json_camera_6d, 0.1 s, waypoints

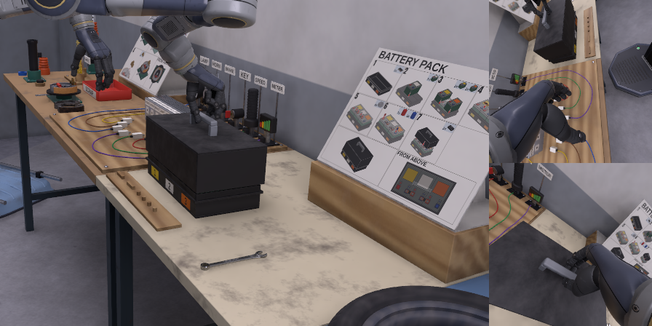R -95 -109 1375, -6 93 35, 89 -11 44, 12, tips 15 32 124, 24 59 126, 6 60 125, -10 43 56, -22 41 51. L -444 -237 1640, -28 86 43, -83 -44 35, 85, tips 15 3 124, 21 -97 125, 4 -97 125, -12 -98 122, -27 -94 107. Base. Camera 534, 6 -94 -32
{"right": {"position": [-0.095, -0.109, 1.375], "rotation": [-0.447, -0.339, 0.828, 0.893, -0.109, 0.437], "gripper": 0.012, "thumb": [0.015, 0.032, 0.124], "index": [0.024, 0.059, 0.126], "middle": [0.006, 0.060, 0.125], "ring": [-0.010, 0.043, 0.056], "little": [-0.022, 0.041, 0.051]}, "left": {"position": [-0.444, -0.237, 1.640], "rotation": [-0.491, 0.257, -0.832, -0.825, -0.444, 0.349], "gripper": 0.085, "thumb": [0.015, 0.003, 0.124], "index": [0.021, -0.097, 0.125], "middle": [0.004, -0.097, 0.125], "ring": [-0.012, -0.098, 0.122], "little": [-0.027, -0.094, 0.107]}, "base": [0.000, 0.000, 0.000]}

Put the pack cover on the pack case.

{"right": {"position": [-0.095, -0.107, 1.376], "rotation": [-0.439, -0.339, 0.832, 0.896, -0.105, 0.430], "gripper": 0.000, "thumb": [0.019, 0.060, 0.113], "index": [0.021, 0.044, 0.120], "middle": [0.005, 0.048, 0.119], "ring": [-0.010, 0.042, 0.056], "little": [-0.021, 0.041, 0.051]}, "left": {"position": [-0.445, -0.238, 1.639], "rotation": [-0.491, 0.258, -0.832, -0.826, -0.443, 0.350], "gripper": 0.085, "thumb": [0.015, 0.003, 0.124], "index": [0.021, -0.098, 0.125], "middle": [0.004, -0.097, 0.125], "ring": [-0.012, -0.098, 0.122], "little": [-0.028, -0.097, 0.106]}, "base": [0.000, 0.000, 0.001]}
